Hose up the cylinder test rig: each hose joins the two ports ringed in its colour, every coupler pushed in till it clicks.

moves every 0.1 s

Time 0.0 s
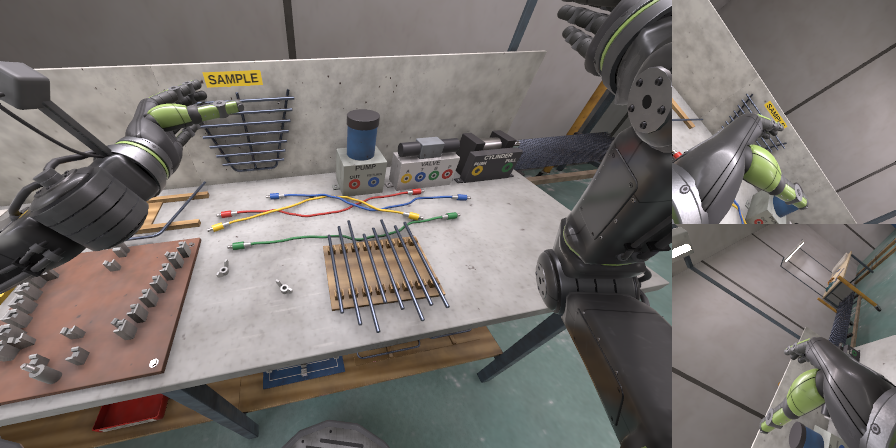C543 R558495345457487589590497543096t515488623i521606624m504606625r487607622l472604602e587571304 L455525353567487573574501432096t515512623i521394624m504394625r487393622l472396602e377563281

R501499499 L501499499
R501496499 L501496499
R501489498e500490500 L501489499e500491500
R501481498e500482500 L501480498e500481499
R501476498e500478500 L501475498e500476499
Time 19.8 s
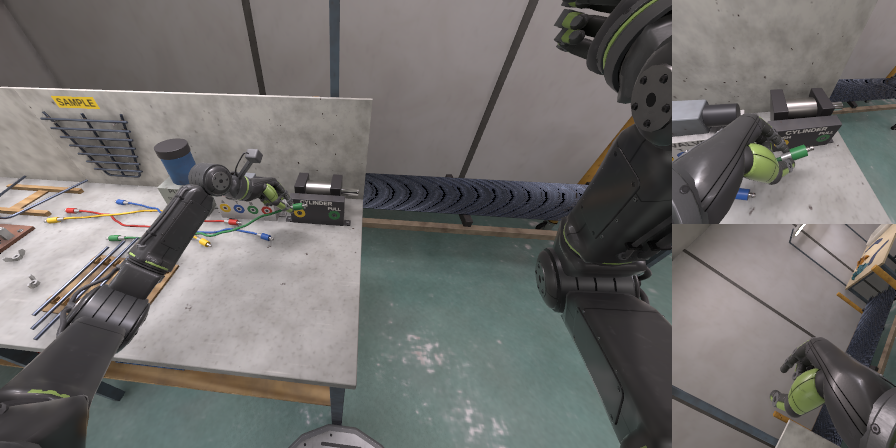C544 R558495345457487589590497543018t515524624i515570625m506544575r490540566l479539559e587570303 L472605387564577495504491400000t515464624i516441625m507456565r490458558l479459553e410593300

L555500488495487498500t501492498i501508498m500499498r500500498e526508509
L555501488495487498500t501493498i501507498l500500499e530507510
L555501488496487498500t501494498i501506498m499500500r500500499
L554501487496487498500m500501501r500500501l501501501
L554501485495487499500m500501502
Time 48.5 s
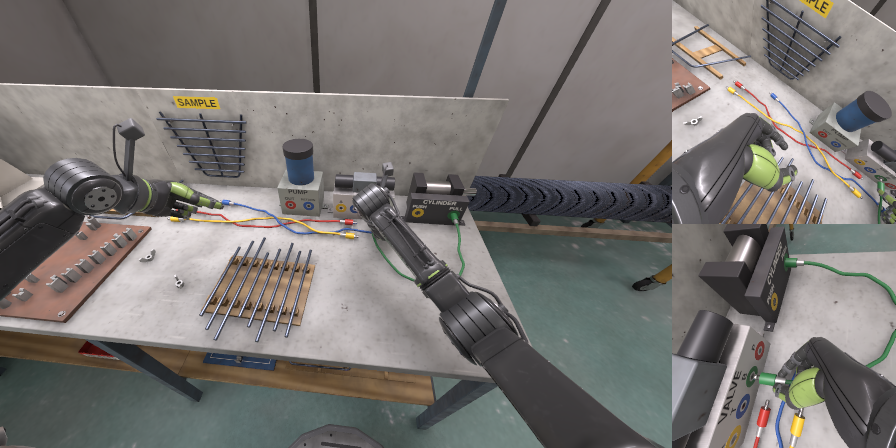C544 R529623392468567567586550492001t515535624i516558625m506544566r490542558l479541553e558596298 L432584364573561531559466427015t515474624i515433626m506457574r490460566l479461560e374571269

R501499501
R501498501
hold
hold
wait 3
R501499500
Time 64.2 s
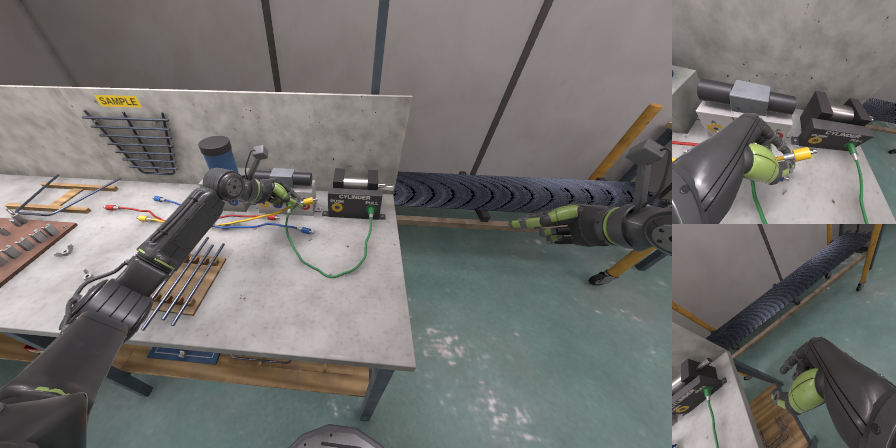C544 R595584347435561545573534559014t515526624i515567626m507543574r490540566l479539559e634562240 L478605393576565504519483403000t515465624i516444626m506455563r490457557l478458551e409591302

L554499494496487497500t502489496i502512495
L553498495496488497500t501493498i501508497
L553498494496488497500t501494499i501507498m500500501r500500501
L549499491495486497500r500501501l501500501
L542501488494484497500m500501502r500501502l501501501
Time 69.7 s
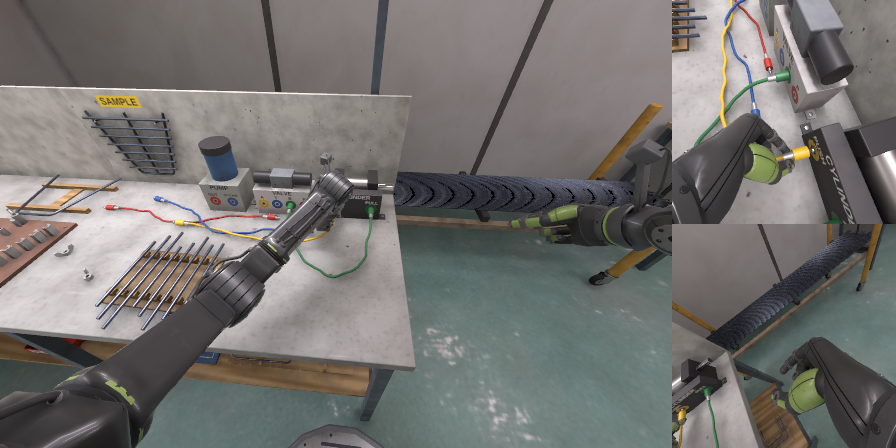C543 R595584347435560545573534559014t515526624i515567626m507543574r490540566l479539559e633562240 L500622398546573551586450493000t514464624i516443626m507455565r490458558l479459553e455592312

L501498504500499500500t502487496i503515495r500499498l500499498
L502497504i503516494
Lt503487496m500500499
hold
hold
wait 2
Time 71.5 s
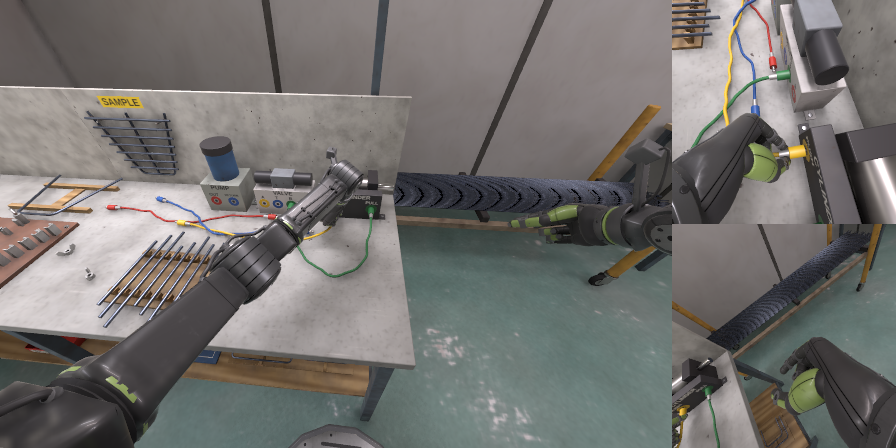C543 R595583348435560546573534559014t515526624i515567626m507543574r490540566l479539559e634563242 L502622403540577550587451505000t511457622i515439627m507455563r490457556l478458551e464580318

L505494512
hold
hold
L501494506
L499495502504502499500
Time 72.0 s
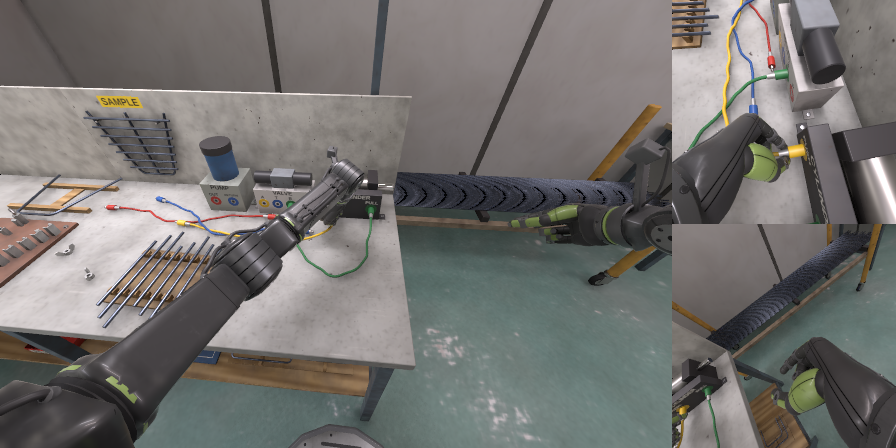C543 R595584348435560545573534559014t515526624i515567626m507543574r490540566l479539559e634563241 L502622403540577550587451505000t511457622i515438627m507455563r490457556l478458551e463580317

L496496499504504499500e481509500
L495498496505506499500e477511500
L494499496505507499500
L494499496504507499500
L495498497503504500500
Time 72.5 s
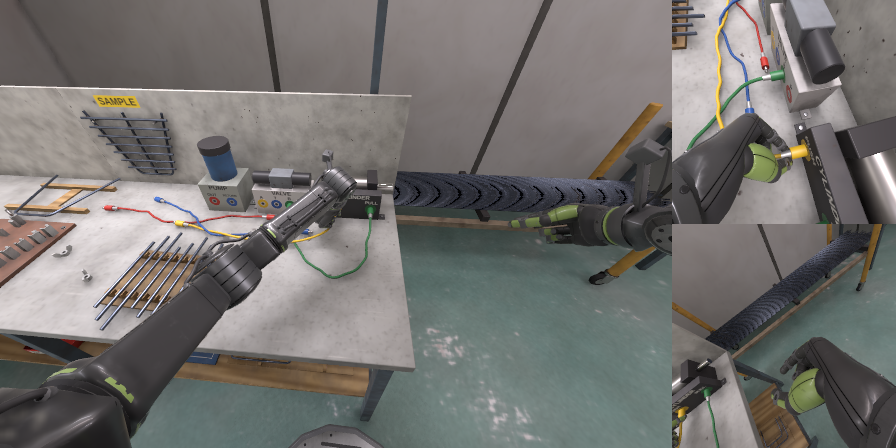C544 R595584347435561545573534559014t515526624i515567626m507543574r490540566l479539559e633562239 L500622400546573551586450494000t513460623i516441627m507455563r490457556l478458551e453586315

hold
hold
R489503507502498498500 L497498498i505529487
R479507518504496496500 L497498499t503485494i503521491m500500502r500500502l500501501
R470512528505494495500 Lt502501499i501504497m500500504r500503504l500501503
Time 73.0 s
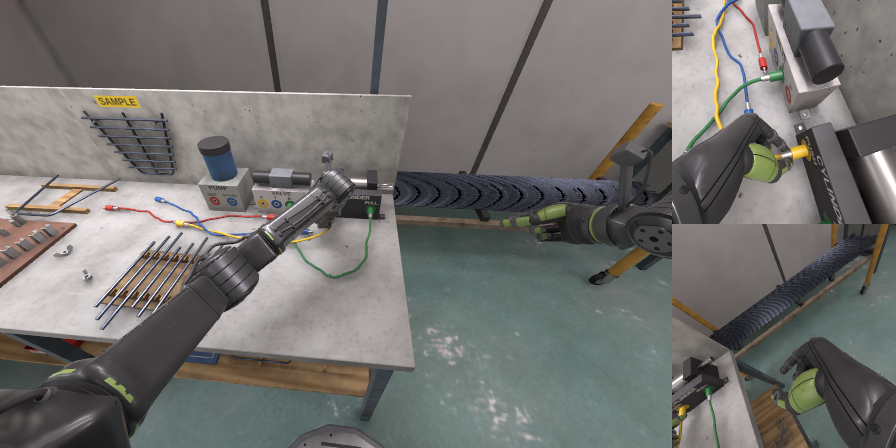C544 R591586351435561545572531562014t515526624i515567626m507543574r490540566l479539559e632567244 L500622400546572552586450492000t514461624i516442626m507455563r490457557l478458551e452586315

R464514533506493494500 L497496497500501500500t502511501i500492499m500501510r500503507l501502507
R462516535507493494500 L496489490502505500500t502512500i500490499r500502507l500502505
R462516535507493493500 L494480481504508500500t501512501i499490500
R461516535507493493500 L488474474505511500500t500505500i499495500m499500502r500499503l500500502
R462515535507493493500 L480469471506514500500i500499500m499500501
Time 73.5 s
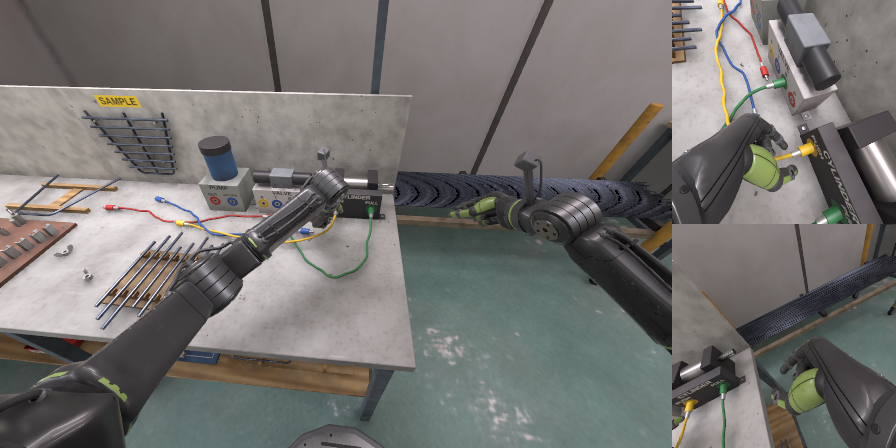C544 R572594370436563543565515574014t515526624i515567626m507543574r490540566l479539559e620583265 L498615394551570550585451481016t515475624i515431625m507456573r490460565l478461557e442590313

R463515535507493494500 L471471473506515501500t500499500i500501500e449504490
R465515533507494494500 L463475476506514501500m500500501l500500501e446501487
R471513527506495495500 L457479479505512500500e446499483
R479509519504496496500 L453481482504511500500
R489504510503498498500 L451481483504510500500
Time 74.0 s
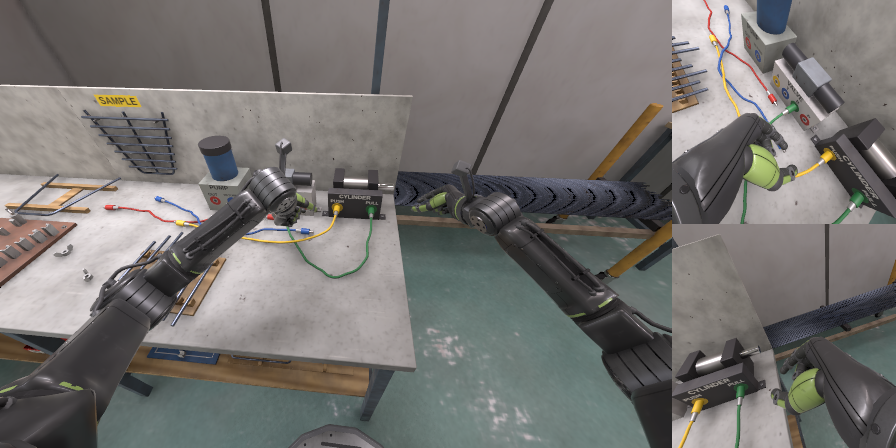C544 R556602386437564543557501582014t515526624i515567626m507543574r490540566l479539559e608589279 L479602381562565544578456456015t515474624i515432625m506457574r490459566l478461559e415591305

L452482483504510500500
L453482483504510500500
L452481483505509500500
L452481484505509500500e455479465
L452482484504509500500
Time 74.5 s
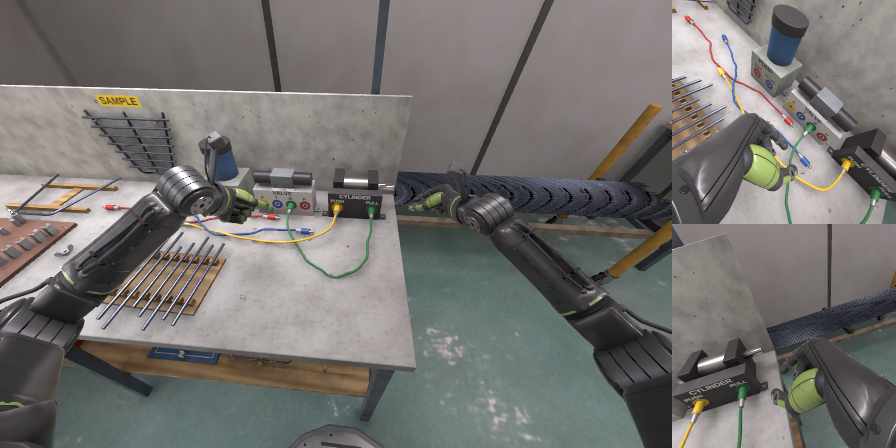C544 R556602387437564544557500582014t515526624i515567626m507543574r490540566l479539559e607590280 L453593373569562538569461439015t515474624i515432625m506457574r490459566l478461559e389584288

L453482484504509500500
L456483484504509500500
L463485487503508501500
L473489490502505501500
R501499500 L486494494501503500500
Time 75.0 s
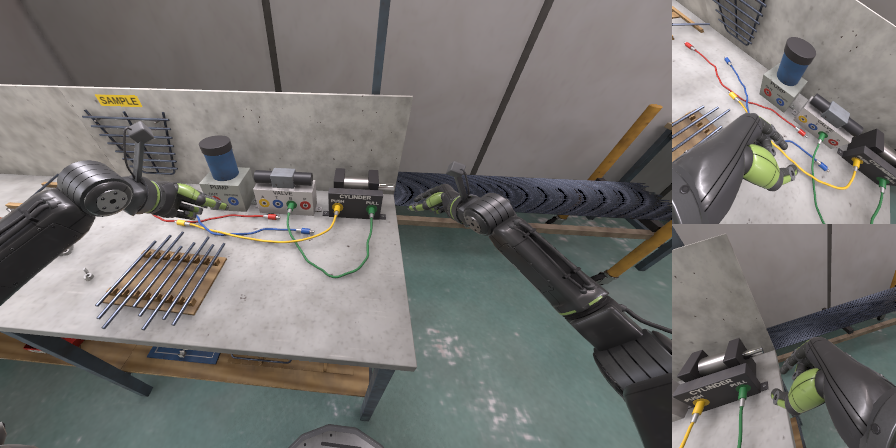C543 R556602387437564544557500582014t515526624i515567626m507543574r490540566l479539559e607590280 L433585365573561532560465428015t515474624i515432625m506457574r490459566l478461559e374570269

hold
L501499499
hold
hold
hold
hold
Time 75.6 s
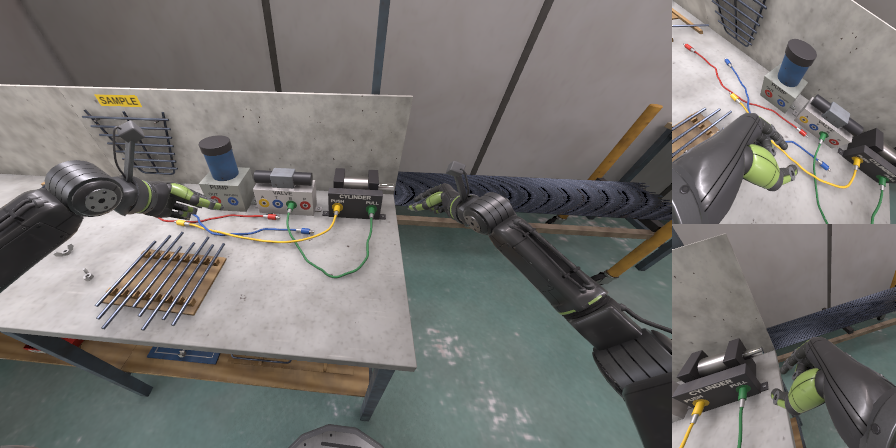C544 R556602387437564544557500582014t515526624i515567626m507543574r490540566l479539559e607590280 L431584365574560531559465427015t515474624i515432625m506457574r490459566l478461559e373568268

R502499499 L502499498
hold
hold
hold
B500501500
B500505500
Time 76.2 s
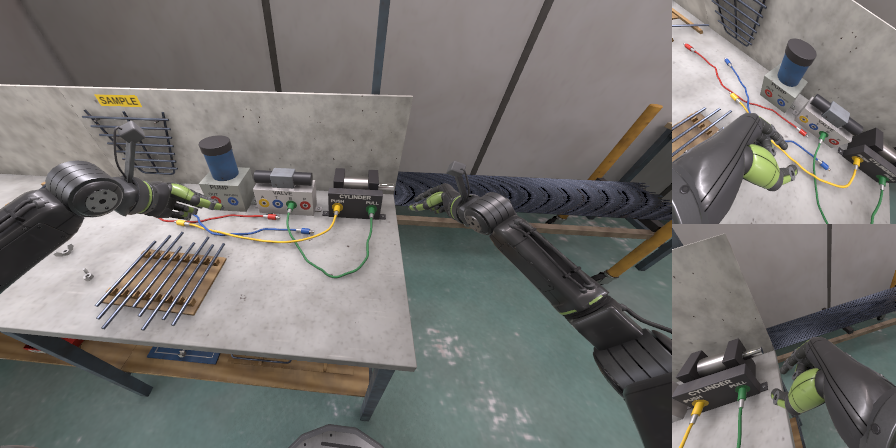C544 R556602387437564544557500582014t515526624i515567626m507543574r490540566l479539559e607590280 L432584365573560531559465427015t515474624i515432625m506457574r490459566l478461559e373568268

B500510500
B500515500
B500520500
R498498499 B499525500
B499530500
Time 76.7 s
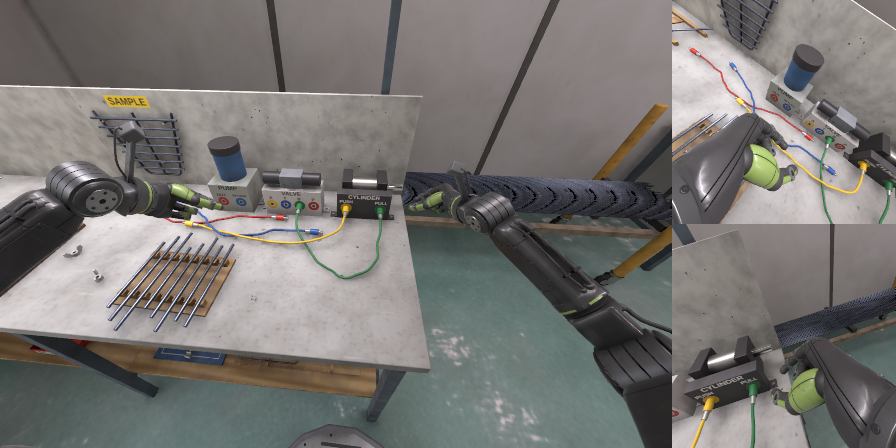C544 R556602387437564544557500582014t515526624i515567626m507543574r490540566l479539559e606590280 L432584365573561531559465427015t515474624i515432625m506457574r490459566l478461559e372568268

B500535500
B500539500
B499543500
B499547500
B499551500
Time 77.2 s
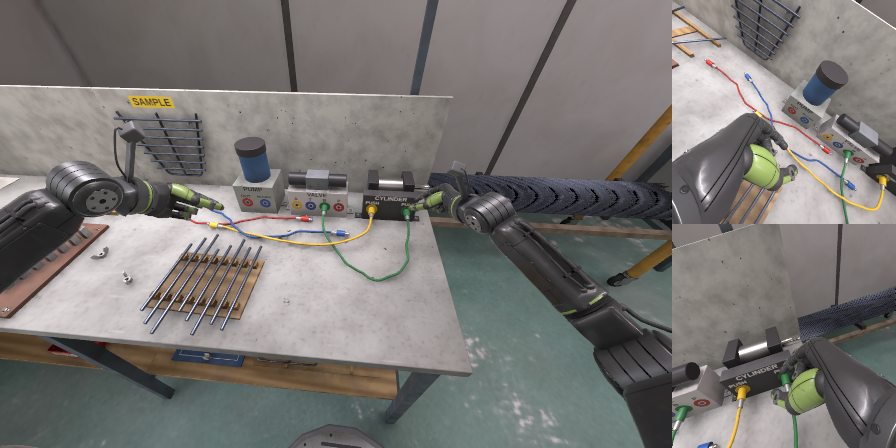C544 R556602387437564544557500582014t515526624i515567626m507543574r490540566l479539559e606590280 L432584365573561531559465427015t515474624i515432625m506457574r490459566l478461559e372568268

B499554500
B499556500
B500559500
B500561500
B499564500
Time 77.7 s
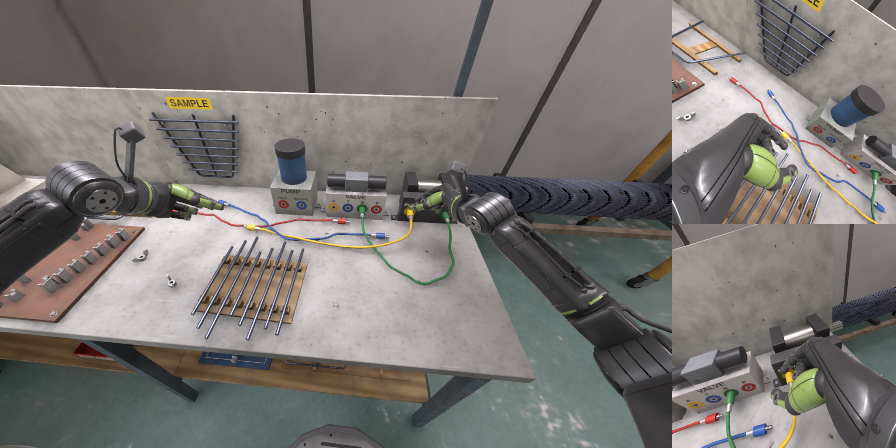C543 R556602387437564544557500582014t515526624i515567626m507543574r490540566l479539559e607590280 L432584365573560531559465427015t515474624i515432625m506457574r490459566l478461559e373568268

B499565500
B499567500
B499567500
B499568500
B499568500
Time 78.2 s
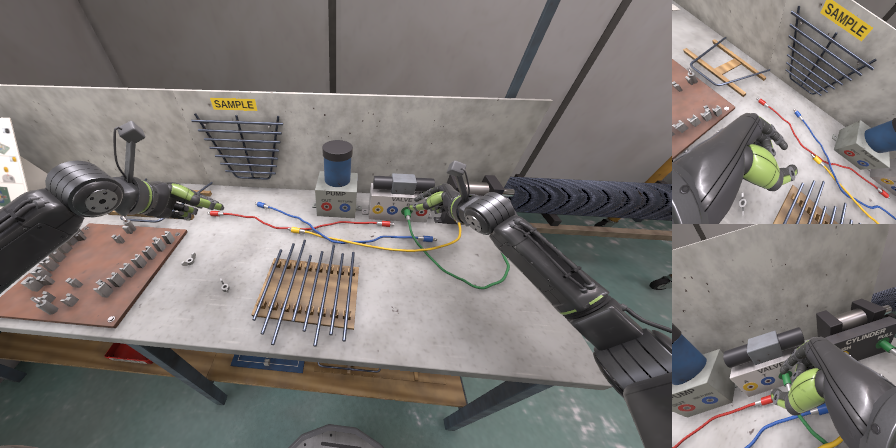C543 R556602387437564544557500582014t515526624i515567626m507543574r490540566l479539559e607590280 L432584365573560531559465427015t515474624i515432625m506457574r490459566l478461559e373568268

B499567500
B499566500
B499564500
B499563500
B499561500
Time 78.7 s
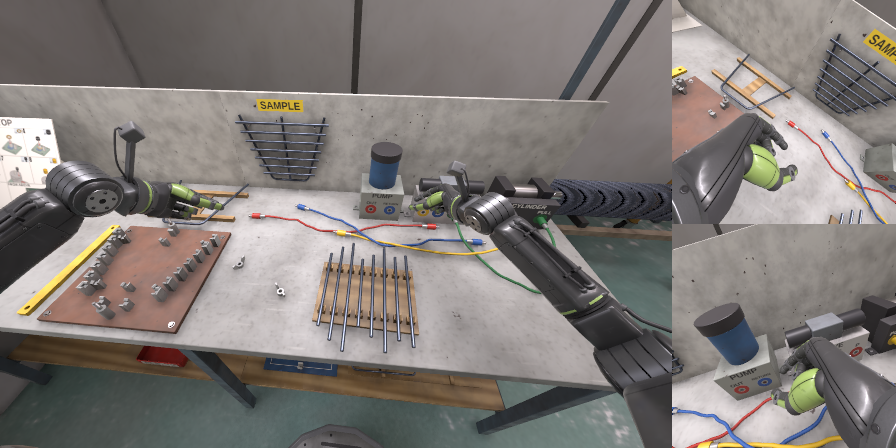C544 R556602387437564544557500582014t515526624i515567626m507543574r490540566l479539559e607590280 L432585365574560531559465427015t515474624i515432625m506457574r490459566l478461559e373568268

B499559500
B499555500
B500551500
R503499498500500500500 B500549500
B499545500
